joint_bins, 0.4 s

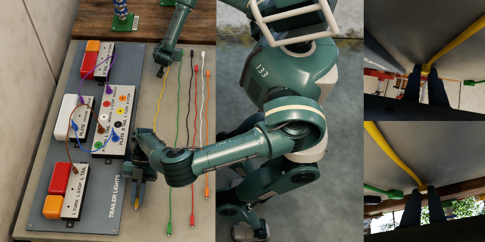R joints 92 37 -132 99 67 -99 -16, 413 -377 20, -7 -79 -61, 99 -10 1, 12. L joints 88 24 -127 86 65 -99 -26, 480 306 16, 7 80 -60, -100 9 1, 13. Torso joints 374. Base. Camera 314 802 1214, 2 -56 -83, -100 -5 0

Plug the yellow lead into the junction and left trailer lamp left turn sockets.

132 132 130 133 128 128 128 0 131 132 130 133 129 128 130 0 128 128 128 128
